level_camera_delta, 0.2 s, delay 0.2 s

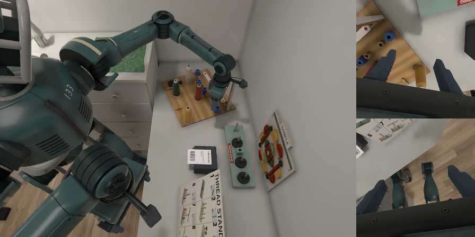R -123 484 104, 0 100 0, -41 0 -91, 110. L 150 683 560, 0 100 0, -48 0 -88, 68. Base. Camera 858, -3 82 57, 100 4 0

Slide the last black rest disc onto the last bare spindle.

R500500500 L440492581500451501500 B500500500
